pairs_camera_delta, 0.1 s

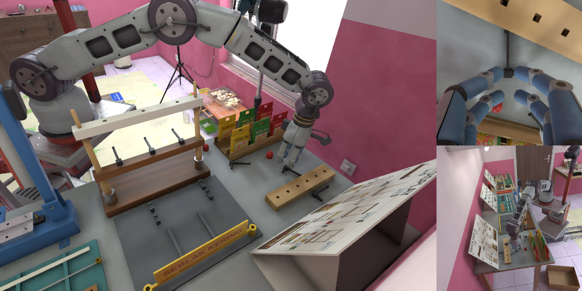R 227 45 771, -8 75 66, -56 51 -65, 13, tips 19 -15 146, 18 14 147, -18 14 147, -18 -15 146. Base. Camera 572, 1 -77 -64

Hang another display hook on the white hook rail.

position x=+5 y=+3 z=+1 rotation rx=+0.4 ry=+2.1 rz=+0.8 grip=-1 thumb thumb_x=+0 thumb_y=+0 thumb_z=+0 index index_x=+0 index_y=+0 index_z=+0 middle middle_x=+0 middle_y=+1 middle_z=+0 ring ring_x=+0 ring_y=+1 ring_z=+0 | base forward=+0 left=+0 turn_left=+0.0
